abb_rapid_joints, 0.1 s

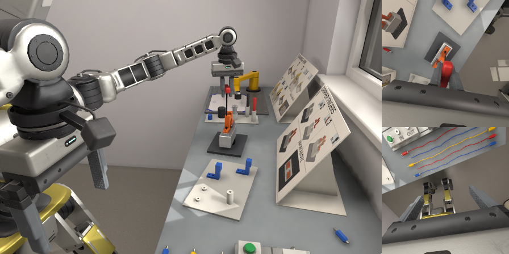R joints 120 47 -84 118 -58 104 -103, 320 -160 328, 0 0 -100, 0 -100 0, 110. L joints 92 78 -70 68 81 -110 -83, 391 585 248, 0 1 -100, -95 -32 0, 17. Torso joints 355. Base. Camera 564 -375 577, -29 85 -43, 95 30 -4
T_ROB_R: MoveAbsJ [119.8,46.8,-84.0,118.3,-58.1,103.6,-103.4], vmax, fine, tool0;
T_ROB_R: g_MoveTo 110.0;
T_ROB_L: MoveAbsJ [91.7,78.0,-69.6,67.9,81.1,-110.4,-83.2], vmax, fine, tool0;
T_ROB_L: g_MoveTo 17.4;
Set_torso [354.8];
Set_base [0.0,0.0,0.0];

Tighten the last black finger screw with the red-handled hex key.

T_ROB_L: MoveAbsJ [87.2,79.4,-70.2,69.2,83.3,-105.9,-73.2], vmax, fine, tool0;
T_ROB_L: g_MoveTo 0.0;
